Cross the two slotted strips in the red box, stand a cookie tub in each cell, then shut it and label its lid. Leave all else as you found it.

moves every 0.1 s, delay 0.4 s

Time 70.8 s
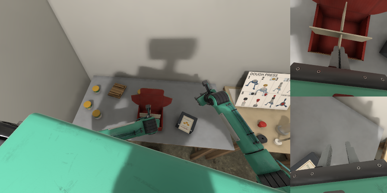C556 R587676369493580559580469551034e616636244 L508698335504586550600500491002e417649282

R458493496491471506500
R458492495492471507500
R458497495493473507500
R462503496495478505500
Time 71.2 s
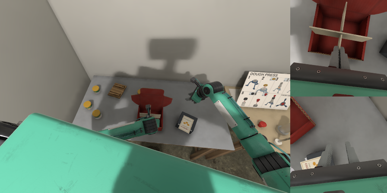C556 R569676368471589535553485583034e615630258 L508698335504586550600500491002e417649282

R476504497497487503500
R491501498
R500499499
hold
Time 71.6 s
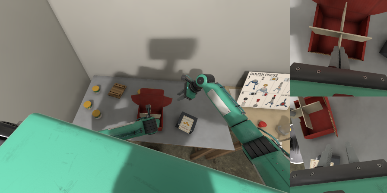C556 R552675366454588509516498599034e609626271 L508698335504586550600500491002e417649282

R500499499500500500500
hold
L500499500
R500499499
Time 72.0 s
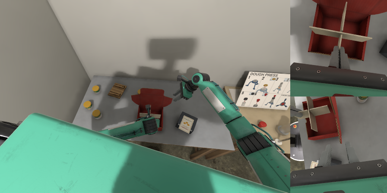C556 R548676366452587504509500600034e605626275 L508698335505586550600500491002e417649282

hold
hold
L502503509501500500500
L503506518502499500500
